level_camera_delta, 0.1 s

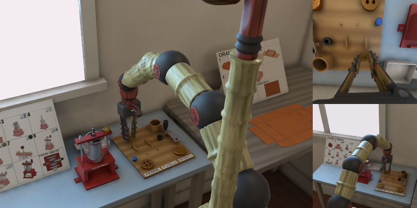R -86 1065 1351, 1 100 0, -81 0 -59, 25. Camera 1118, 2 55 83, 100 -3 0

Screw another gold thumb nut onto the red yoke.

R493451492500469500475
